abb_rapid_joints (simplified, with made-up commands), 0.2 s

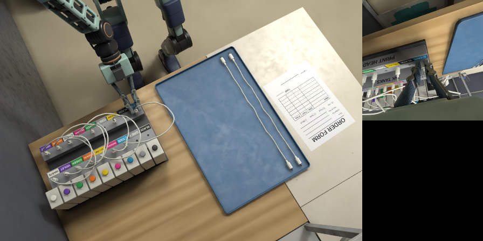R joints 70 60 24 133 -28 -38 -35, 442 -211 71, 70 -1 -72, 0 100 -1, 12. Torso joints 390. Base. Camera 827 -224 1160, -23 12 -96, 45 89 0
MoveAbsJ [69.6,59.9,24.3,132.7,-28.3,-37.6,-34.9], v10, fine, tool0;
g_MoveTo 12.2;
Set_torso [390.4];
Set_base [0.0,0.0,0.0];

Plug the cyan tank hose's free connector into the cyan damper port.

MoveAbsJ [69.7,59.8,24.3,133.0,-28.4,-38.1,-35.0], v20, fine, tool0;
g_MoveTo 27.4;
Set_base [0.0,0.1,0.0];
